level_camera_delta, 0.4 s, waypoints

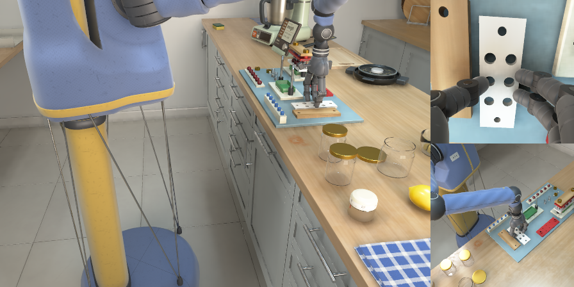R 393 555 1366, 1 100 0, -14 0 99, 34, tips 0 -30 177, 15 26 178, -15 26 178. Base. Camera 1518, 0 48 87, 100 0 0

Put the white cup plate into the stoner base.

R500446524499479500485t500521493i500485495m500485495 B500500500
